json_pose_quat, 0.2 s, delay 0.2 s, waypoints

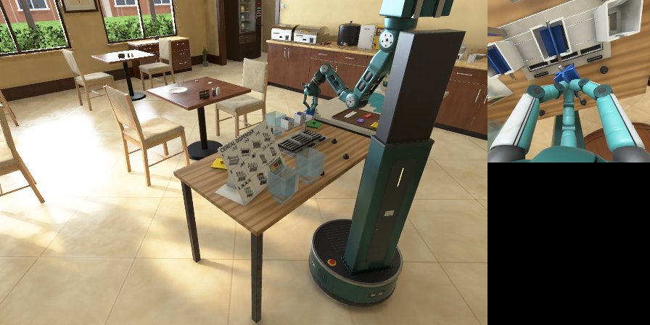R 474 183 996, 6 -4 -100, -23 -97 2, 0, tips 0 -7 151, 9 5 152, -6 3 152. Base. Camera -1120 879 1613, 85 -14 -51, -18 -98 -2
{"arm": {"position": [0.474, 0.183, 0.996], "rotation": [0.014, 0.993, -0.115, 0.034], "gripper": 0.000, "thumb": [0.000, -0.007, 0.151], "index": [0.009, 0.005, 0.152], "middle": [-0.006, 0.003, 0.152]}, "base": [0.000, 0.000, 0.000]}

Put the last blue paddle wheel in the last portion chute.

{"arm": {"position": [0.568, 0.136, 1.036], "rotation": [0.003, 0.978, -0.206, 0.010], "gripper": 0.008, "thumb": [0.000, 0.008, 0.143], "index": [-0.012, -0.007, 0.137], "middle": [0.014, -0.008, 0.137]}}
